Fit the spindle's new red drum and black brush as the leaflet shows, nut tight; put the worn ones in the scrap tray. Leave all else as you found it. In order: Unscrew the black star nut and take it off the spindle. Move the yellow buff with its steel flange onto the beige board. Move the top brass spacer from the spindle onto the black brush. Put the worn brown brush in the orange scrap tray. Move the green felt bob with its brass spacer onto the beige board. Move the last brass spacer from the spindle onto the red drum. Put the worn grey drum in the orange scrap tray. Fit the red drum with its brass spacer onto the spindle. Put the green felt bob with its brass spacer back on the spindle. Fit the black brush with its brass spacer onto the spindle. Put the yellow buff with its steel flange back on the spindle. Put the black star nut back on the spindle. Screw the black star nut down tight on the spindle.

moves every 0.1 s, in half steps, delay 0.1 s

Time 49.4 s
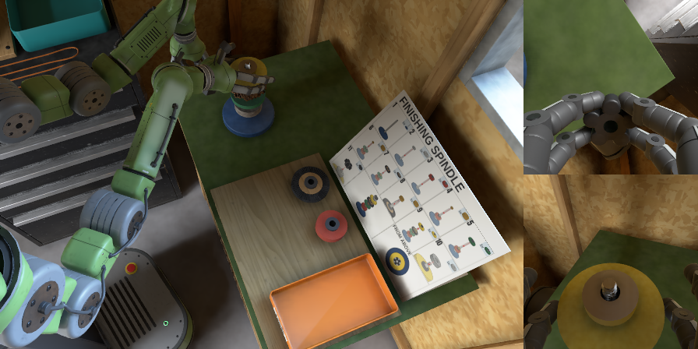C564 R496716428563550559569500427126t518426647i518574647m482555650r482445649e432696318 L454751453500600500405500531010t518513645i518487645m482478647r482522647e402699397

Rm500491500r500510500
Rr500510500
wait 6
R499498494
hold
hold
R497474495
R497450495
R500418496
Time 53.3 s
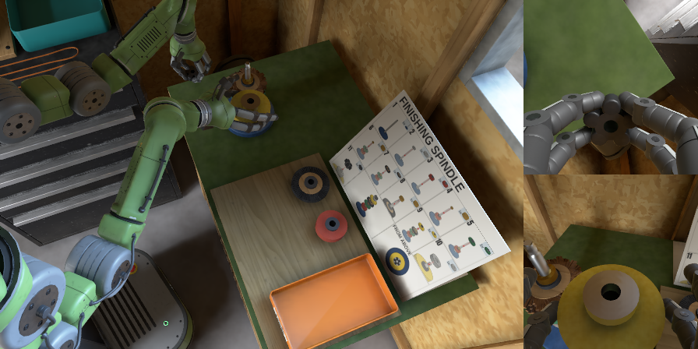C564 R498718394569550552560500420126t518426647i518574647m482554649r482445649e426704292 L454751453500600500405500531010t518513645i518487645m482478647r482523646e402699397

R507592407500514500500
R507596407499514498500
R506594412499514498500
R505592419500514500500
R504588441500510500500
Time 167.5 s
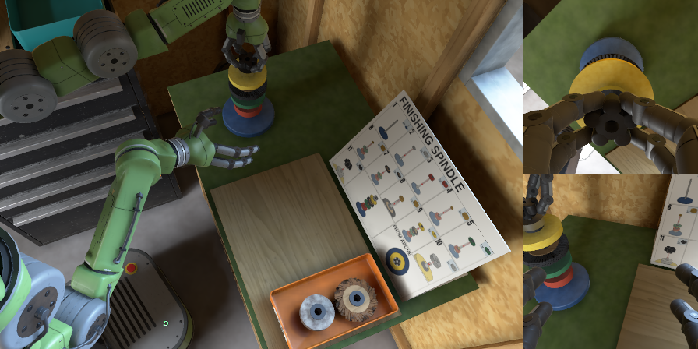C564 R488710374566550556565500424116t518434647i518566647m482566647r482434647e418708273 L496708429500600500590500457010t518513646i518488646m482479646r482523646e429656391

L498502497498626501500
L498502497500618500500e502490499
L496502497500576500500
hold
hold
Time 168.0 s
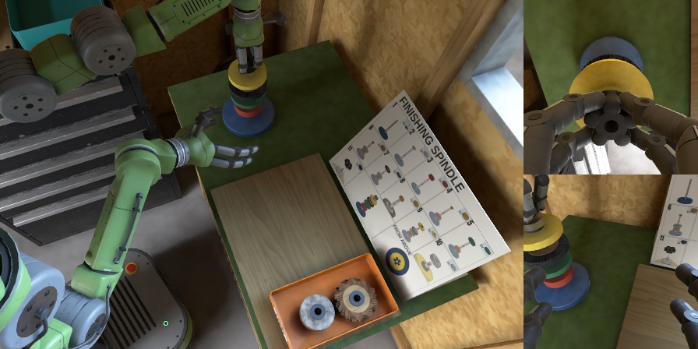C564 R488709374566550556565500424116t518434647i518566647m482566647r482434647e418707273 L496708429500600500512500401010t518513646i518488646m482479646r482523646e429653391

L496502497500500500500
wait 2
Lt500492497i499509497m500523491r500479493
Lt500497499i500503499m500508498r500493498
Lt500501500i500499500m500499500r500501500
Lt500501500i500499500m500499500r500501500
Lt500502500i500498500m500499500r500502500
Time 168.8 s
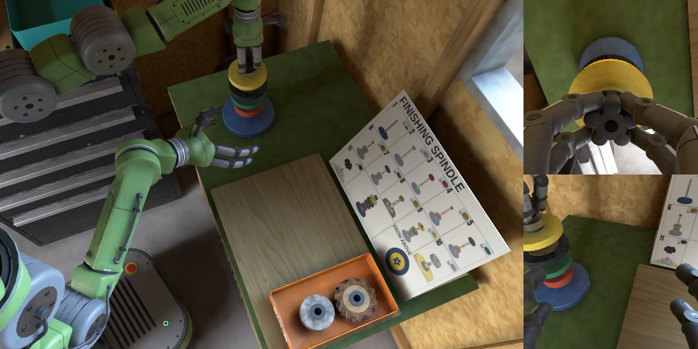C564 R488710374566550556565500424116t518434647i518566647m482566647r482434647e418707273 L496708429500600500511500401012t519514646i518486646m482477647r482525647e429653391

Lt500503500i500498500m500499500r500502500
Lt500508500i500492500m500495500r500505500
Lt500513500i500482500m500488499r500510500
Lt500513501i500480501m500491500r500507500
Li500487501m500496500r500503500
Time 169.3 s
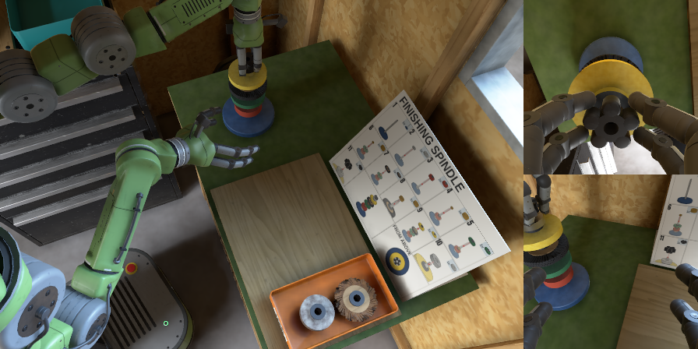C564 R488710374566550556565500424116t518434647i518566647m482566647r482434647e418707273 L496709429500600500512500401040t519527646i518471646m482467646r482533647e429654391

L495498498500492500500t500503500i500497500m500502500r500499500
L496498497500452500500i500502500r500497500
L496498497500408500500
L498496497500382500500i500502500
L498498497500376500500
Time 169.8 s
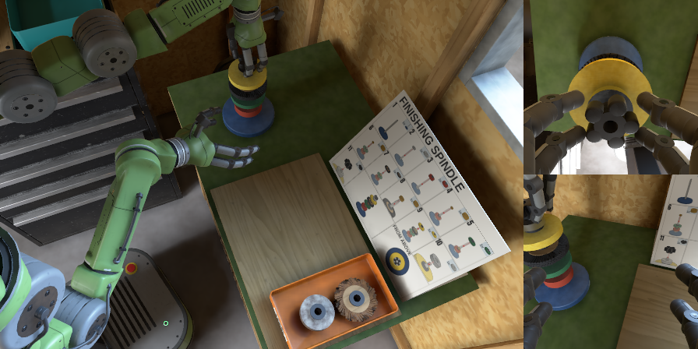C564 R488710374566550556565500424116t518434647i518566647m482566647r482434647e418707273 L496709428500600500561500421046t519530646i518469646m482469647r482531647e429656391

L498496497500378500500
L496498497500378500500
L496496497500378500500
L496498497501378502500
L499496498501376502500
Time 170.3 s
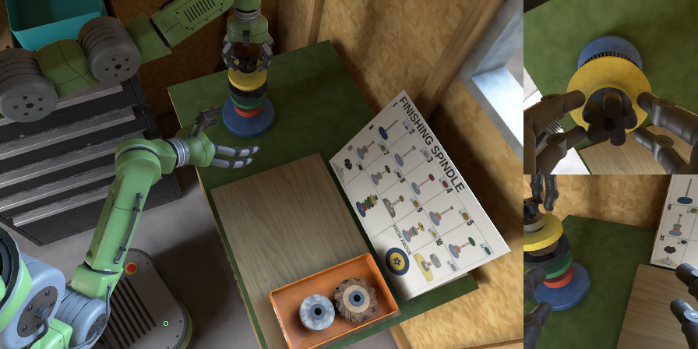C564 R488710374566550556565500424116t518434647i518566647m482566647r482434647e418707273 L496709428500600500598500517045t519530646i518469646m482469646r482531647e430661391

L499496498500378500500
L496498497502378499500
L495498498500378500500
L496498497500378500500
L497496499500378500500
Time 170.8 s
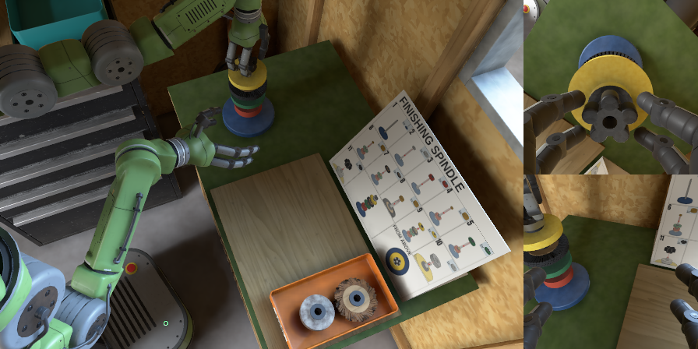C564 R488710374566550556565500424116t518434647i518566647m482566647r482434647e418707273 L496708428500600500540500591045t519530646i518469646m482469646r482531647e430662392

L497496499500378500500
L495496498500378500500
L495496498500376500500
L495498498500376500500
L496496500500378500500
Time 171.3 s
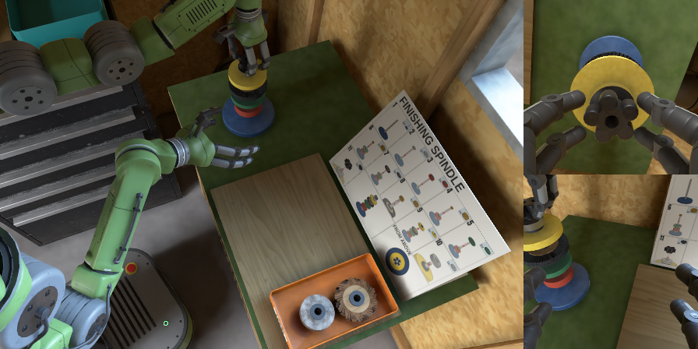C564 R488710374566550556565500424116t518434647i518566647m482566647r482434647e418707273 L496708429500600500429500571045t519530646i518469646m482469646r482531647e431663392

L493498499500378500500
L493496499500378500500
L494498497500378500500
L494498497500376500500
L494498497500376500500
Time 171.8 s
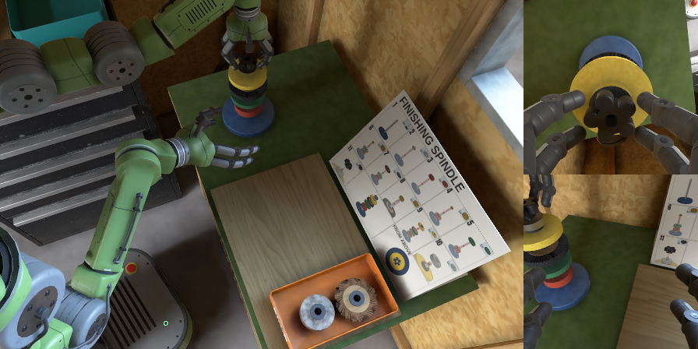C564 R488710374566550556565500424116t518434647i518566647m482566647r482434647e418707273 L496708429500600500402500482045t519530646i518469646m482469646r482531647e430664392

L494496497500378500500
L495496496500386500500
L495498496500426500500
L496498497500470500500
hold
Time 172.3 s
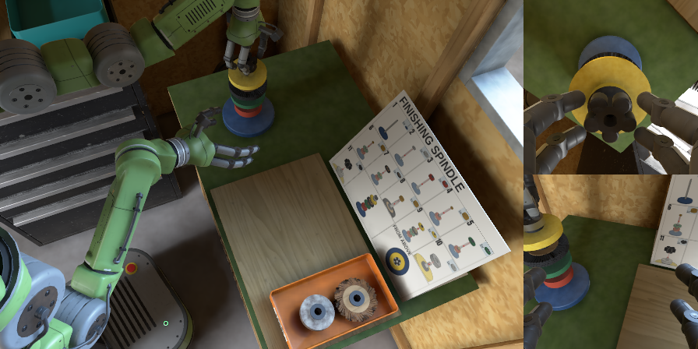C564 R488710374566550556565500424116t518434647i518566647m482566647r482434647e418707273 L495707428500600500451500413045t519530646i518469646m482469646r482531647e430665392

hold
Lt500498500i500503500m500503500r500497500
Lt500492500i500508500m500508500r500491500
Lt500499500i500503499m500503499r500497499
Lt500493499i500510498m500510498r500489498
Lt500497500i500503500m500503500r500496500
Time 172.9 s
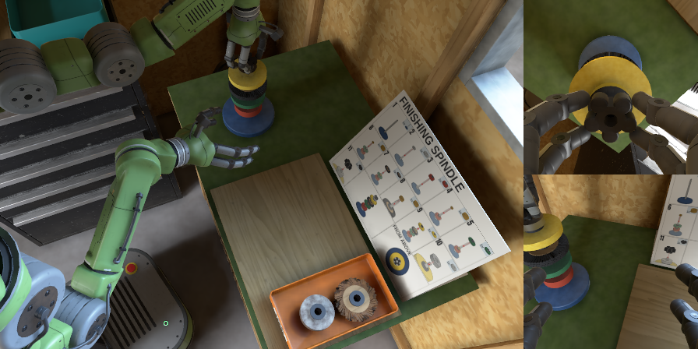C564 R488710374566550556565500424116t518434647i518566647m482566647r482434647e418707273 L495707429500600500451500413036t519526646i518474646m482474646r482525646e430664392

Li500500501m500503501
Lt500500501i500500501m500499501
Lt500494498i500510497m500508497r500492497
Lt500488496i500520494m500517494r500483494
Lt500485494i500524491m500521492r500479491
L496498497500508500500t500485494m500513495r500487495
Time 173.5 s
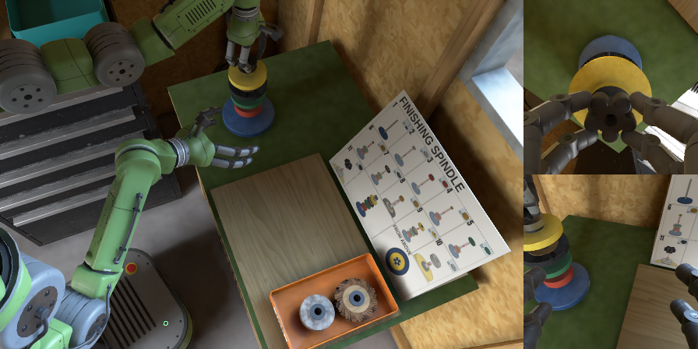C564 R488710374566550556565500424116t518434647i518566647m482566647r482434647e418707273 L495707429500600500451499413030t519523646i518477646m482486643r482513644e430664392

L496498497500548500500t500483494i500525490m500510497r500488496
L496498497500592500500
L496498497500616500500m500509497
L496498497500622500500t500485495i500523491m500509497
L496498497500624500500i500522492m500508498r500490496
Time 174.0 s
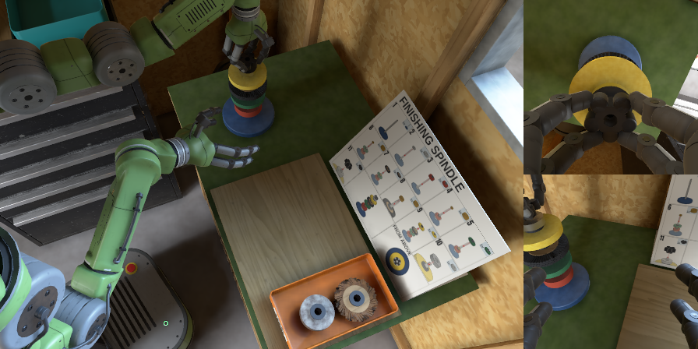C564 R488710374566550556565500424116t518434647i518566647m482566647r482434647e418707273 L495707429500600500409500459029t519522646i518477646m482487644r482513644e430664392

L498498497500624500500t500486495m500507498r500491497
L498498497500624500500i500521492m500506498r500492497
L498498497500624500500t499487496i500520493m500505499r500493498
Re502498503 L498498497500622500500t499488496i500519493m500504499r500494498e501498502
L498498497498622501500m500503499
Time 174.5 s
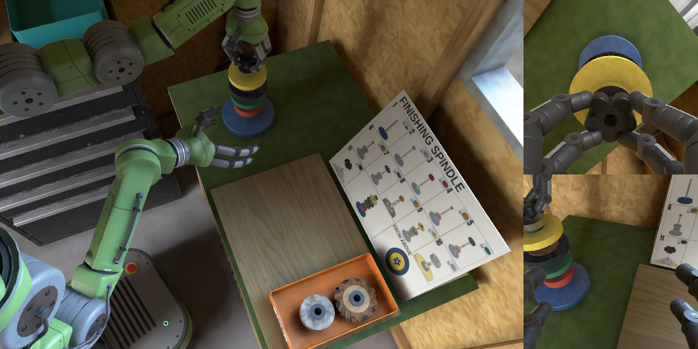C564 R488710374566550556565500424116t518434647i518566647m482566647r482434647e418707273 L496707429500600500422500562029t519522646i518477646m482487644r482513644e430663392

L495498496498622501500t500488496i500518494m500502499r500495498
L495498496500624500500t500489496i500517494
L495498496500624500500m500502500r500496499
L495498496500622500500
L495498496500622500500t500488496i500518494
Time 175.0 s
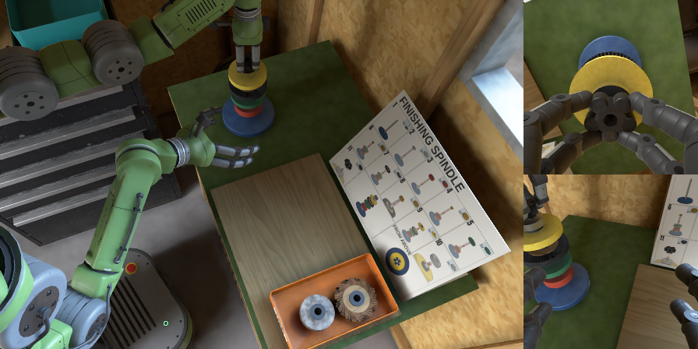C564 R488710374566550556565500424116t518434647i518566647m482566647r482434647e418707273 L496707428500600500518500598029t519522646i518477646m482486644r482513644e430662391

L495498496500624500500
L495498496500622500500
L494498497500622500500
L494498497500624500500t500489496i500517494m500501500r500497499
L494498497500624500500m500500501
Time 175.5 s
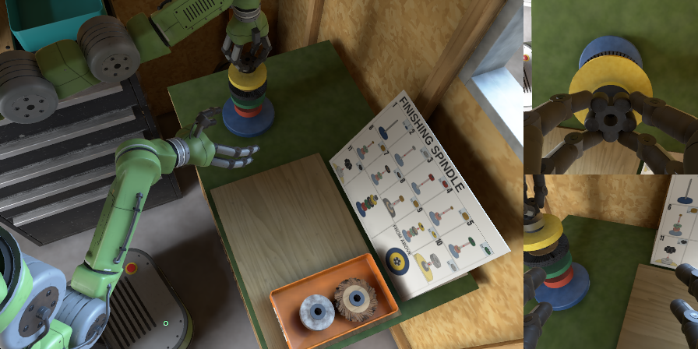C564 R488710374566550556565500424116t518434647i518566647m482566647r482434647e418707273 L496708428500600500595500530029t519522646i518477646m482486644r482514645e429658391

L495498498500622500500i500516494
L495498498500622500500r500497499
L495498498500624500500m500500499
L495498498502624499500
L495498498502622499500t499490497r500498500
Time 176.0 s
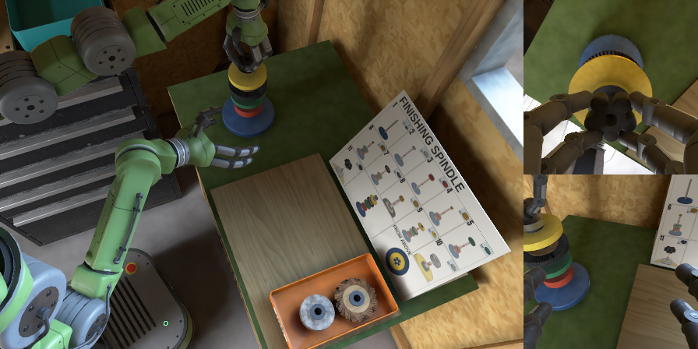C564 R488710374566550556565500424116t518434647i518566647m482566647r482434647e418707273 L495708428499600500570500429030t519522646i518477646m482486645r482514645e428652390

L495498498500614500500t499488497i500517494m500502500r500497500
L496498500500574500500t500487496i500520492m500504499r500496499
L495498498500530500500i500519493
Lt500489496i500518494m500502499r500498499
Lt499491497i500515495m500499500r500499500
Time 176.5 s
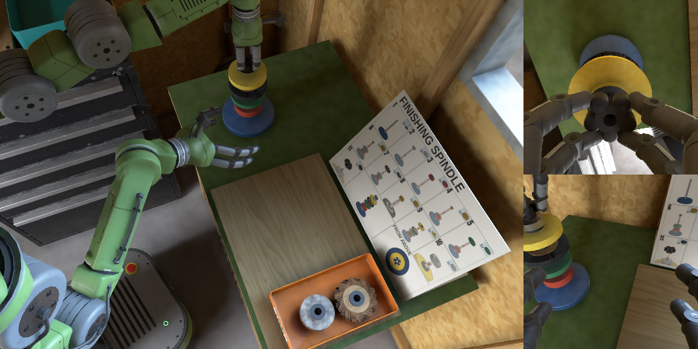C564 R488710374566550556565500424116t518434647i518566647m482566647r482434647e418707273 L495708428499600500512500401029t519522646i518477646m482486645r482513645e428648390

L496498497t500493498i500511497r501500500
Lt500498499i500504499m500500501
Lt501500500i500499500m500501500
Lt500501500i500499500m500499500r500501500
Lt500502500i500499500m500498500r500502500
Lt500502500i500498500m500497500r500503500
Lt500506500i500495500m500491500r500508500
Lt500506500i500493500m500486501r500513501
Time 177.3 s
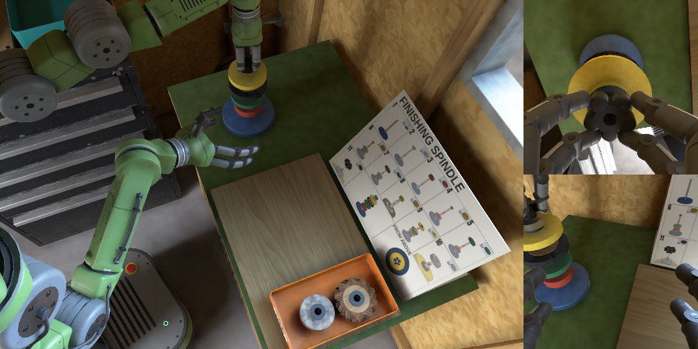C564 R488710374566550556565500424116t518434647i518566647m482566647r482434647e418707273 L495708428499600500512500401035t519525646i518474647m482484645r482515645e428648390

Li500495500r500512501
Li500499500r500509501
L497498499500492500500t499500500
L497498499500452500500
L496498500500408500500
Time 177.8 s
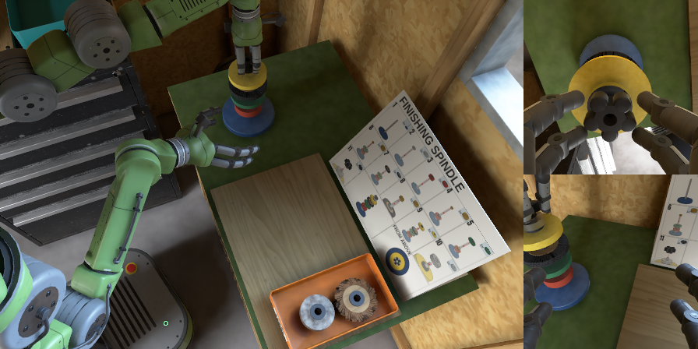C564 R488710374566550556565500424116t518434647i518566647m482566647r482434647e418707273 L495708428499600500518500402046t519531646i518469647m482470646r482529646e428649390

L496500500500384500500
L497498499502378499500
L495498498502376499500
L495500498500376500500
L495500498500378500500
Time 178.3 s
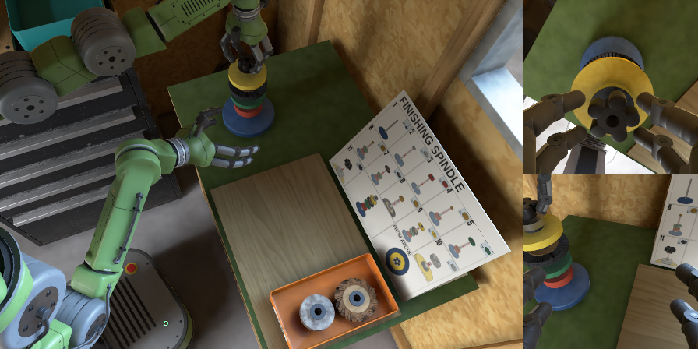C564 R488710374566550556565500424116t518434647i518566647m482566647r482434647e418707273 L495708429500600500593500465045t518530646i518469647m482470646r482530646e428657391

L496498497500378500500
L496498497500378500500
L496498497500378500500
L496498497501378502500
L496498497501378502500
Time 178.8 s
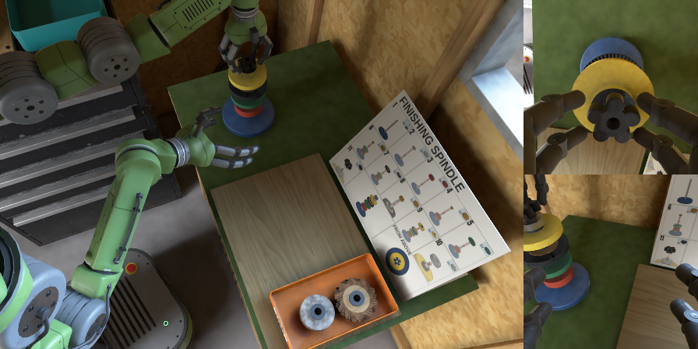C564 R488710374566550556565500424116t518434647i518566647m482566647r482434647e418707273 L495708429500600500575500566045t518530646i518469647m482470646r482530646e429662391

L496498497500378500500
L495498496500378500500
L497498495500378500500
L498498497500378500500
L498500497500376500500
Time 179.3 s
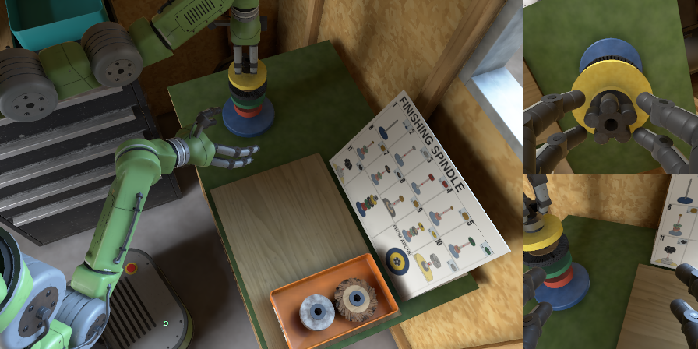C564 R488710374566550556565500424116t518434647i518566647m482566647r482434647e418707273 L495708428500600500477500597045t518530646i518469647m482470646r482530646e430665392

L498498497500376500500
L498498497500378500500
L498498497500378500500
L499496498500378500500
L498498497500378500500
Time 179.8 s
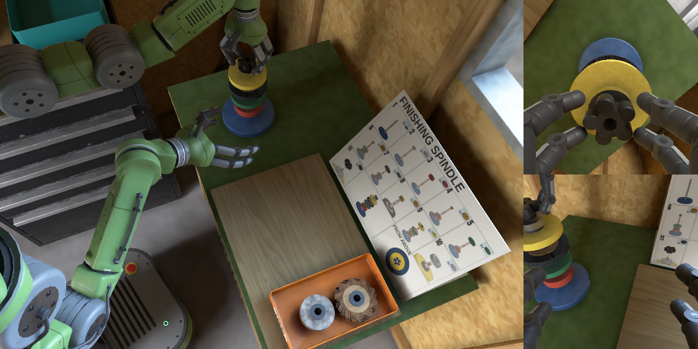C564 R488710374566550556565500424116t518434647i518566647m482566647r482434647e418707273 L495708428500600500403500524045t518530646i518469647m482470646r482530646e430665392

L497498499500378500500
L497498499500378500500
L497498499500376500500
L499498498502384499500
L499498498502426499500
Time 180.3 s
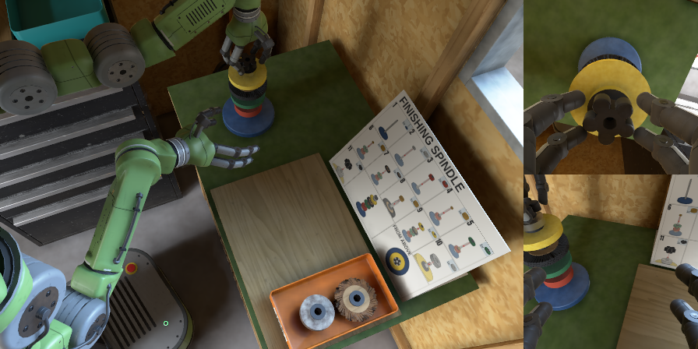C564 R488710374566550556565500424116t518434647i518566647m482566647r482434647e418707273 L496708428500600500433500425045t518530646i518469647m482470646r482530646e431665392

L496498497500470500500
hold
hold
Lt500497500i500503500m500502500r500498500
Lt500492500i500508500m500508500r500492500
Lt500498500i500503500m500503500r500497500
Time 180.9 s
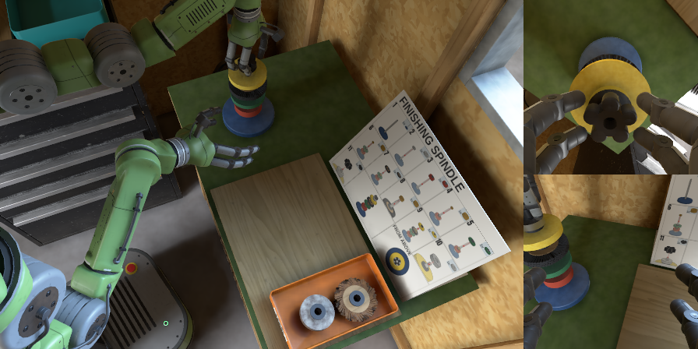C564 R488710374566550556565500424116t518434647i518566647m482566647r482434647e418707273 L496708428500600500452500412042t518529646i518471647m482471646r482529646e431664392

Lt500493498i500511497m500511497r500489497
Lt500497500i500503500m500503500r500497500
Lt500496501i500504501m500499501r500500501
Lt500501501i500499501m500501501r500500501
Lt500496498i500508497m500510497r500490497
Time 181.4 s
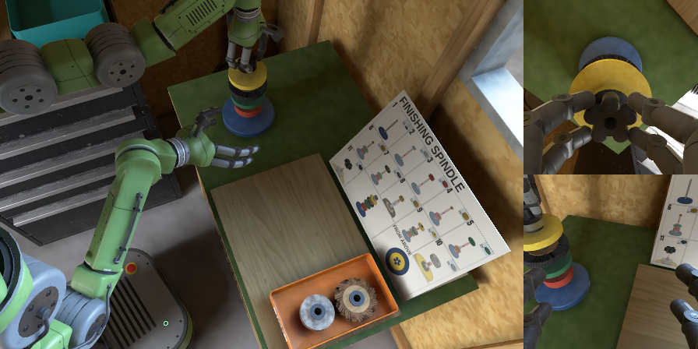C564 R488710374566550556565500424116t518434647i518566647m482566647r482434647e418707273 L496708428500600500452500412028t518522647i518478647m482475647r482525647e431664392

Lt500491496i500516494m500518494r500483494
Lt500489495i500517493m500520493r500481493
L496498497500508500500t500492497r500481493
L495498496500548500500i500511496m500519493r500480493
L495496496500592500500i500510496
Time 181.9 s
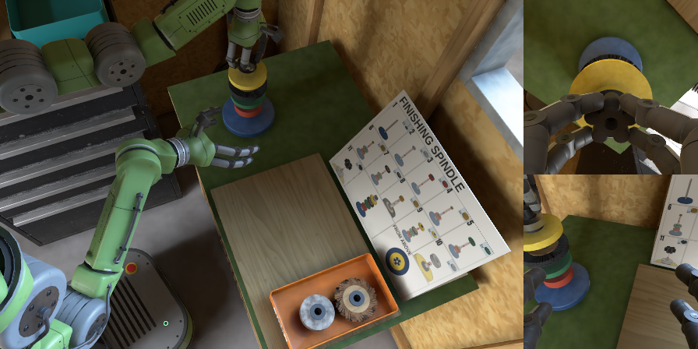C564 R488710374566550556565500424116t518434647i518566647m482566647r482434647e418707273 L496708428500600500441500419011t518514643i518487643m482478646r482523646e431664392

L495498496500618500500m500519493
L494498497500622500500t500497499i500509496m500518493r500481493
L494498497500624500500t500498499i500508497m500517494r500482494
L494498497500624500500i500507497m500516494r500483494
L494496497499624498500t500499500m500516495r500484495
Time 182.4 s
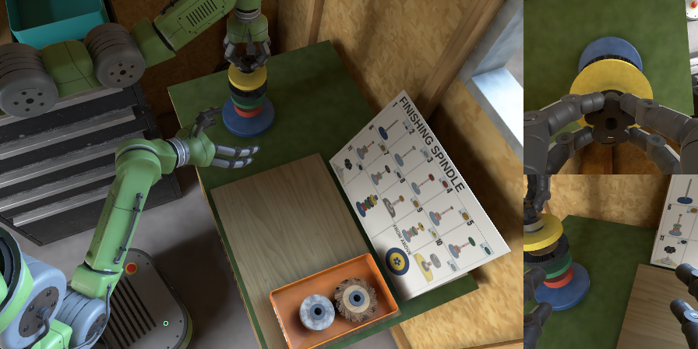C564 R488710374566550556565500424116t518434647i518566647m482566647r482434647e418707273 L496708428499600500400499502011t518514643i518487643m482478646r482523646e430665391

L495498498500622500500
Re502498503 L495498498500622500500r500483494e501500502
L495496498500624500500t500498499i500506498m500515495
L496498500500624500500r500484495
L496498500500622500500i500505498m500514495
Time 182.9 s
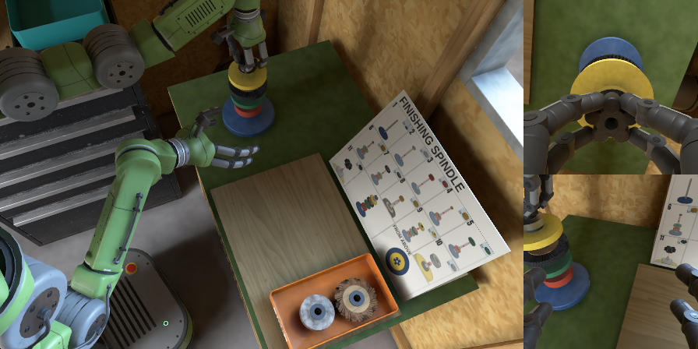C564 R488710374566550556565500424116t518434647i518566647m482566647r482434647e418707273 L495708428500600500465500594011t518514643i518487644m482478646r482523646e430665392

L496498500500622500500t500499500
L497498499500622500500i500506498
L497498499500622500500
L497498499500624500500
L497498499500624500500i500505498m500513496r500485496
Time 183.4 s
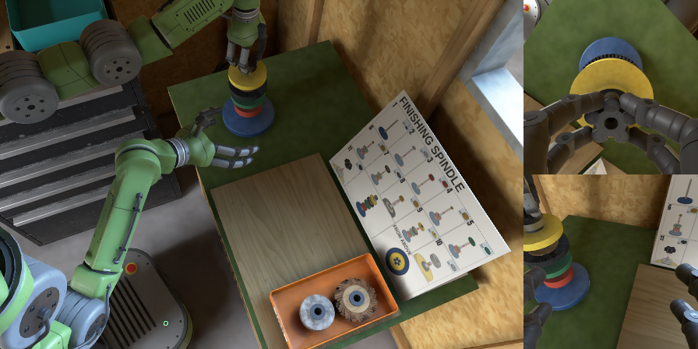C564 R488710374566550556565500424116t518434647i518566647m482566647r482434647e418707273 L495708429500600500567500575012t518515644i518487644m482478646r482523646e429661391

L497498499500622500500r500486496
L499498498500622500500t500500499i500504498m500512496
L498498497500624500500t500501500r500487496
L498498497500624500500i500503499
L498498497500622500500t500497499i500507497m500515495r500483494
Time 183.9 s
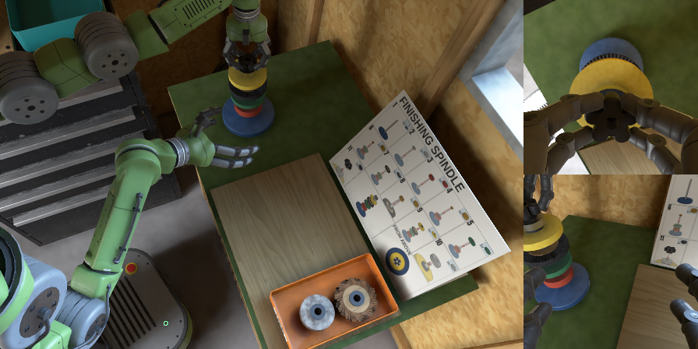C564 R488710374566550556565500424116t518434647i518566647m482566647r482434647e418707273 L496708429500600500597500476013t518515644i518487644m482478646r482523646e429656391

L498498497500622500500t500496499i500509497m500517494r500482494
L498498497500624500500r500481494
L497496495500624500500
L497496495500616500500t500498499i500507497r500483494
L497498495498574501500t500499499i500506497m500515495r500484495
